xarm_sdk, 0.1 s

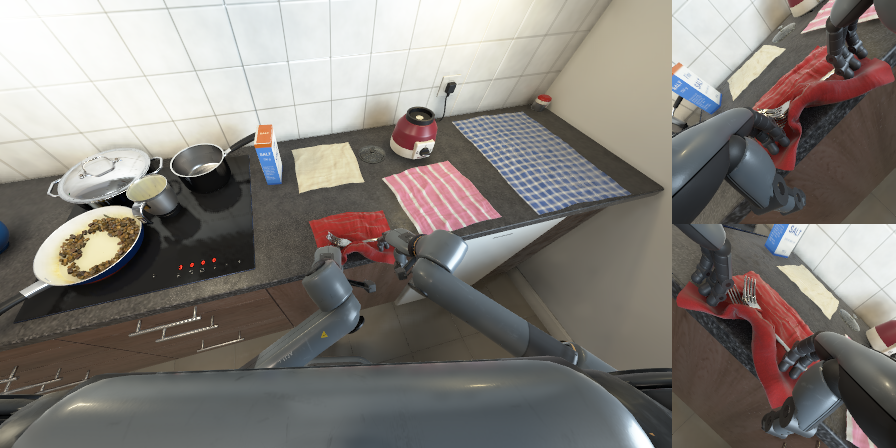R 421 -173 917, -2 0 -100, 93 37 -2, 57, tips 17 10 124, 27 82 124, 6 84 124, -16 84 121. L 379 -3 917, 0 0 -100, -100 -2 0, 58, tips 17 -10 123, 27 -84 125, 6 -84 125, -16 -84 121. Base. Head -2 55. Camera 122 -2 1521, 57 -2 -82, -3 -100 0
right.set_servo_cartesian([421.1, -172.9, 917.0, -179.1, -0.2, 111.8])
right.set_gripper_position(505)
right.move_thumb(17.0, 9.6, 124.0)
right.move_index(26.8, 82.4, 123.9)
right.move_middle(5.6, 83.9, 124.4)
right.move_ring(-15.9, 84.0, 121.1)
left.set_servo_cartesian([378.8, -3.0, 917.0, 179.9, 0.0, -88.6])
left.set_gripper_position(511)
left.move_thumb(16.6, -9.7, 123.5)
left.move_index(26.9, -84.0, 124.6)
left.move_middle(5.6, -83.9, 124.5)
left.move_ring(-15.9, -84.1, 121.1)
base.move(0.0, 0.0, 0.0)
head.move(-1.9, 55.1)

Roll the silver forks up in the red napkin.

right.set_servo_cartesian([421.2, -173.9, 915.9, -179.5, 0.0, 111.8])
right.set_gripper_position(509)
right.move_thumb(17.1, 9.4, 124.0)
right.move_index(26.8, 83.6, 124.0)
right.move_middle(5.6, 84.1, 124.6)
right.move_ring(-15.7, 84.3, 121.1)
left.set_servo_cartesian([378.9, -2.0, 914.9, 179.9, 0.1, -88.6])
left.set_gripper_position(510)
left.move_thumb(16.7, -9.1, 123.5)
left.move_index(26.7, -83.5, 124.6)
left.move_middle(5.6, -82.6, 124.8)
left.move_ring(-15.7, -83.8, 121.1)
base.move(-0.1, 0.0, 0.0)
